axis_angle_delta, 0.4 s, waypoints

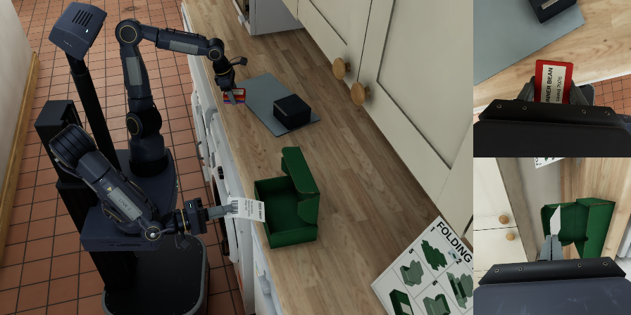R 408 -306 185, 97 26 0, 0 0 -100, 0. L 416 318 132, 28 -3 -96, -9 -100 0, 57. Base. Camera 481 -1102 1164, -4 72 -69, 100 1 -5

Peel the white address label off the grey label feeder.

right position: 0.0 -0.1 0.0; gripper: 0.0
left position: 0.0 -0.1 0.1; gripper: 5.2
base: 0.4 -1.6 0.7
